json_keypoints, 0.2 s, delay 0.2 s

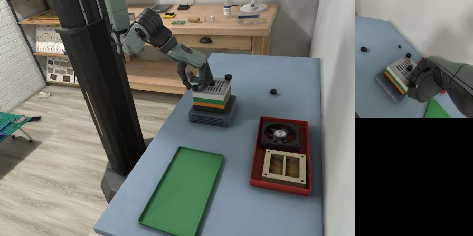R 470 -110 153, 0 0 -100, 92 40 0, 21, tips 20 36 148, 31 76 150, 8 76 149, -13 48 80. Camera 876 -818 623, -46 66 -60, 86 50 -12
{"arm": {"points": [470.5, -109.5, 272.7, 451.4, -118.2, 152.8, 489.2, -101.7, 152.6], "thumb": [19.7, 36.0, 148.1], "index": [30.9, 76.2, 149.8], "middle": [7.9, 76.5, 149.1], "ring": [-13.4, 48.4, 79.6]}}

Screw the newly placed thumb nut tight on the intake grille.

{"arm": {"points": [472.0, -111.3, 272.5, 459.6, -116.8, 152.6, 482.2, -105.5, 152.4], "thumb": [20.9, 49.7, 145.3], "index": [30.1, 68.1, 148.1], "middle": [7.9, 69.9, 147.3], "ring": [-13.4, 48.4, 78.6]}}
